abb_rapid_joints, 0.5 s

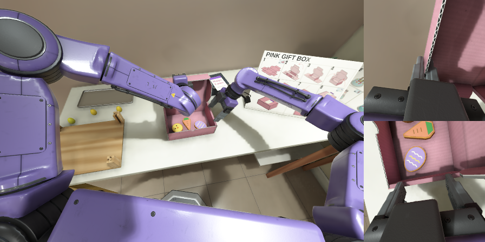R joints 92 36 77 82 -39 -81 -46, 544 -99 84, -13 41 -90, 95 30 0, 80. L joints 129 13 49 113 -103 -95 65, 585 90 231, 90 28 -35, -33 -10 -94, 6. Torso joints 714. Base. Head 7 56. Camera 116 10 618, 55 7 -83, 12 -99 0
T_ROB_R: MoveAbsJ [92.5,36.5,76.9,81.8,-38.6,-81.2,-46.4], vmax, fine, tool0;
T_ROB_R: g_MoveTo 79.9;
T_ROB_L: MoveAbsJ [128.6,13.3,49.2,113.0,-103.1,-95.2,64.7], vmax, fine, tool0;
T_ROB_L: g_MoveTo 6.3;
Set_torso [714.4];
Set_base [0.0,0.0,0.0];
Set_head [7.2,56.4];

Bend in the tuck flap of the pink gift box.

T_ROB_R: MoveAbsJ [91.6,36.0,76.6,81.4,-39.6,-80.6,-47.3], vmax, fine, tool0;
T_ROB_R: g_MoveTo 80.0;
T_ROB_L: MoveAbsJ [130.3,19.2,57.3,109.3,-83.9,-87.6,44.4], vmax, fine, tool0;
T_ROB_L: g_MoveTo 0.0;
Set_torso [713.3];
Set_base [0.2,0.0,0.0];
